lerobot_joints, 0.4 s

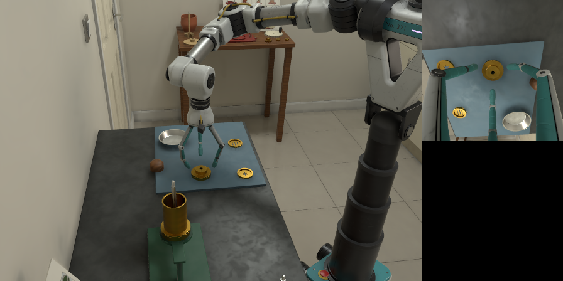R joints 59 68 -74 97 -103 79 -88, 462 -357 70, 0 0 -100, 45 -89 0, 80, tips 0 -47 199, 40 23 199, -40 23 199. Torso joints 493. Base. Camera 1084 532 831, -51 -68 -53, -80 60 0
{"j1.pos": 58.8, "j2.pos": 68.1, "j3.pos": -73.7, "j4.pos": 97.0, "j5.pos": -103.2, "j6.pos": 78.8, "j7.pos": -88.1, "grip.pos": 46, "thumb_x.pos": 0.0, "thumb_y.pos": -46.6, "thumb_z.pos": 199.2, "index_x.pos": 39.8, "index_y.pos": 23.2, "index_z.pos": 199.3, "middle_x.pos": -39.8, "middle_y.pos": 23.1, "middle_z.pos": 199.5, "t1.pos": 493.2, "forward.pos": 0.0, "left.pos": 0.0, "turn_left.pos": 0.0}

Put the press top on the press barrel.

{"j1.pos": 57.3, "j2.pos": 67.6, "j3.pos": -74.4, "j4.pos": 95.9, "j5.pos": -104.1, "j6.pos": 76.7, "j7.pos": -88.6, "grip.pos": 46, "thumb_x.pos": 0.0, "thumb_y.pos": -46.8, "thumb_z.pos": 199.2, "index_x.pos": 40.3, "index_y.pos": 22.7, "index_z.pos": 199.4, "middle_x.pos": -40.5, "middle_y.pos": 22.7, "middle_z.pos": 199.5, "t1.pos": 493.2, "forward.pos": 0.1, "left.pos": -0.2, "turn_left.pos": 0.0}
